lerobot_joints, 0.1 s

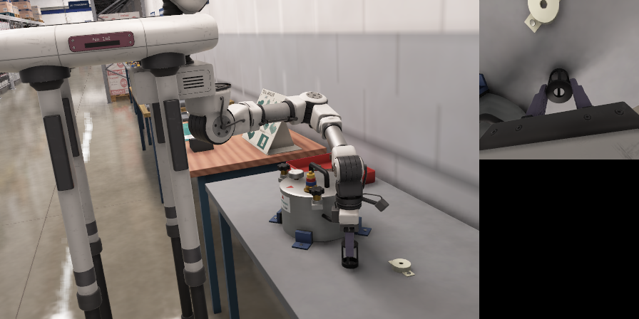R joints -19 89 108 124 101 76 104, 526 -255 55, 0 1 -100, -51 -86 0, 43. Torso joints 689. Base. Camera -26 -1242 660, 25 92 -29, 95 -29 -9
{"j1.pos": -19.2, "j2.pos": 89.3, "j3.pos": 107.9, "j4.pos": 124.1, "j5.pos": 100.8, "j6.pos": 75.9, "j7.pos": 104.4, "grip.pos": 39, "t1.pos": 688.7, "forward.pos": 0.0, "left.pos": 0.0, "turn_left.pos": 0.0}

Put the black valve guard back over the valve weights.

{"j1.pos": -19.9, "j2.pos": 91.6, "j3.pos": 104.6, "j4.pos": 125.4, "j5.pos": 97.3, "j6.pos": 77.5, "j7.pos": 104.6, "grip.pos": 30, "t1.pos": 688.9, "forward.pos": -0.1, "left.pos": 0.0, "turn_left.pos": 0.0}
